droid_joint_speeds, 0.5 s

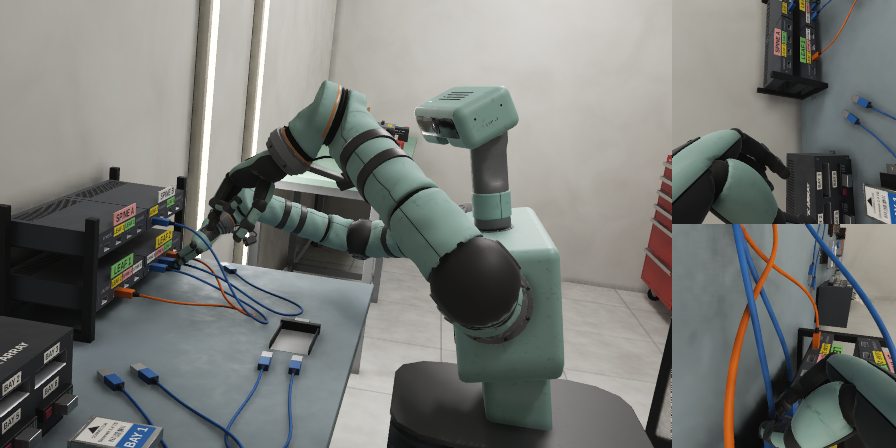R joints 63 52 -27 78 104 -66 -66, 692 -230 67, 70 0 -71, 0 100 0, 0, tips 14 28 104, 15 44 104, 6 38 54. L joints 124 108 -69 121 125 -96 29, 443 345 315, 28 41 -87, -82 57 0, 26, tips 13 -13 105, 13 -66 106, 5 -37 62. Torso joints 169. Base. Camera 204 1256 561, 10 -97 -23, -98 -13 11

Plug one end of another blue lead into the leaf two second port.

[-0.06, 0.07, 0.01, 0.17, -0.03, 0.03, 0.10, 1.00, 0.000, 0.000, 0.000, 0.000, 0.000, 0.000, 0.000, 0.000, 0.000, 0.01, 0.03, 0.01, 0.02, 0.02, -0.01, 0.01, 0.68, 0.000, 0.000, 0.000, 0.000, 0.000, 0.000, 0.000, 0.000, 0.000, 0.000, 0.001, 0.000, 0.000]
